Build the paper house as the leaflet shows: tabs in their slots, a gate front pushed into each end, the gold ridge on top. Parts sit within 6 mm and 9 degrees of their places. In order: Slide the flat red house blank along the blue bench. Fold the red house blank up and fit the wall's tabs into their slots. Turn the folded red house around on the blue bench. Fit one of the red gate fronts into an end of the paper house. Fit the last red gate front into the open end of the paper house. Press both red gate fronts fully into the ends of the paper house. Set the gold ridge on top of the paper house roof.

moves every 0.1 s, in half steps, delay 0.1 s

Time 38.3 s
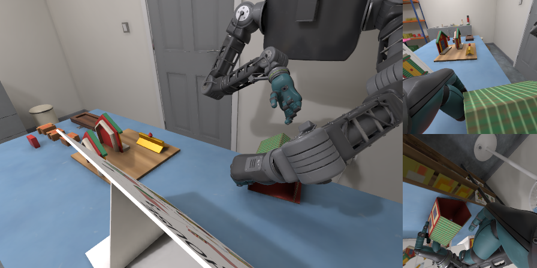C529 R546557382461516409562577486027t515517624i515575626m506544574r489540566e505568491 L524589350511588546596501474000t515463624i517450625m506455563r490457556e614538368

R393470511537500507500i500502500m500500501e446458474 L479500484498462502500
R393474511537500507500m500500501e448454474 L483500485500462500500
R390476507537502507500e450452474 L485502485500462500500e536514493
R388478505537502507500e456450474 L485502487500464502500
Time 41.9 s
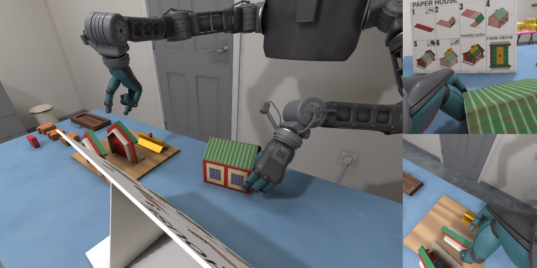C529 R435556391462588472547545576028t515517625i515577626m506544574r490540566e475503465 L523590344455588515535502594000t516464624i518450625m506455563r490457556e643557374

hold
R500500502
hold
R500502500t500506500i499495500 Lt501493498i501508497
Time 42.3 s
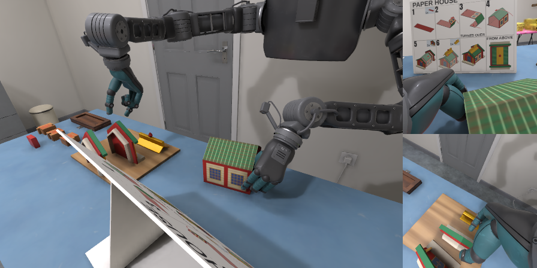C529 R435556391462588472547545576028t515517625i515577626m506544574r490540566e475503465 L523590344455588515535502594000t516464624i518450625m506455563r490457556e644557374

R498510498 Lt500497499i500503499
R494520497t500506500i500495500 Lt500501500i500499500
R492528495t500505500i500494500 Lt500503500i500497500
R489530493t500504500i500494500 Lt500505500i500495500
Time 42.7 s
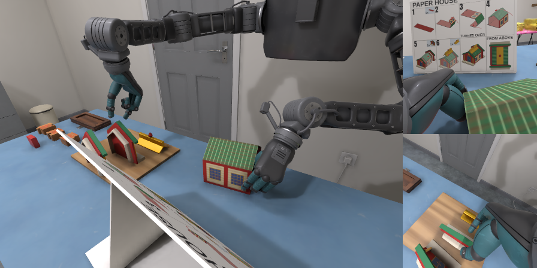C529 R434560390462588472547545576019t515523625i515571626m506543574r490540566e476505463 L523590344455588515535502594000t516465624i518449625m506455563r490457556e644557374

R487530491t500504500i500494500 Lt500517500i499478500m500501505r500502504
R489526491t500505500i500494500 L502498498t500520500i498476500m500502507r500503506
R492518495t500505500i500494500 L515486491500508500500t500515500i498481500m500501505r500502507
R496510496t500505500i501494500 L529474484500518500500t499504500m500500506r500501506
